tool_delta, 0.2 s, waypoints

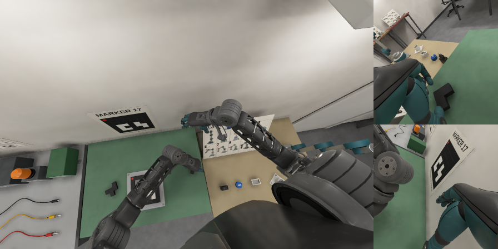R 41 614 217, 0 100 0, -96 0 26, 96, tips 15 -12 123, 21 106 124, 4 106 125, -13 107 122. L 31 818 53, 0 100 0, -96 0 30, 31, tips 16 -15 108, 16 -79 108, 6 -43 74, -10 -40 66. Base. Head -34 69. Camera 840, 0 93 36, 100 0 0

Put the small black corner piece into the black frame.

R500500500 L500501503500500500499t500500500i500500500m500499500r500500500
